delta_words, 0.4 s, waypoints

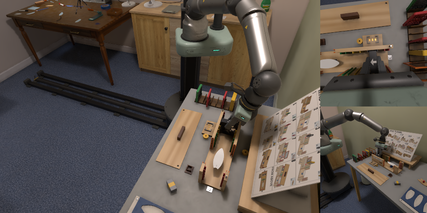R 231 606 540, -31 94 14, 43 0 90, 19. Base. Camera 671, -4 68 73, 100 6 0

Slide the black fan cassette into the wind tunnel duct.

R tipaway 0 open 17 B500500500
